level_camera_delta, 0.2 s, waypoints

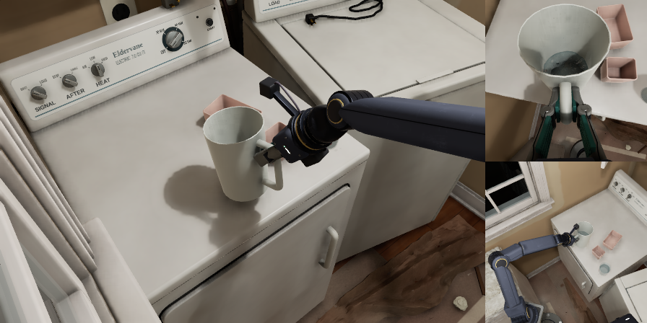R 27 531 486, -47 79 39, 65 1 76, 12. Camera 1618, -2 75 66, 100 3 0

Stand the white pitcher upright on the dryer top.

R464514502508494509489
